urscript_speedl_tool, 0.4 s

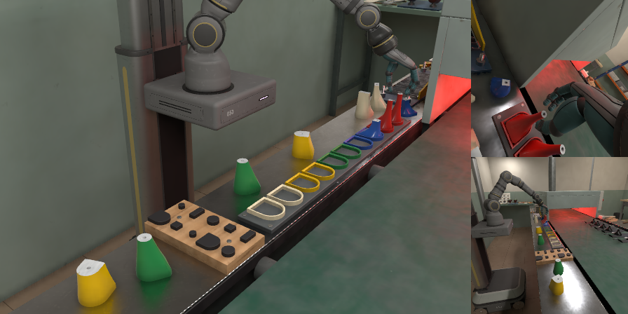R 441 411 1256, -1 100 2, 95 1 -30, 29, tips 12 19 104, 21 60 105, 5 60 105. Base. Camera 1277, 0 44 90, 100 0 0

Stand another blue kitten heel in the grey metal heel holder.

speedl(in_tool([0.163, -0.014, -0.095, -0.02, 0.00, 0.96]), a=5)
rq_move(162)
set_thumb([0.000, 0.000, 0.000])
set_index([0.000, 0.000, 0.000])
set_middle([0.000, 0.000, 0.000])
set_base([0.000, 0.000, 0.000])
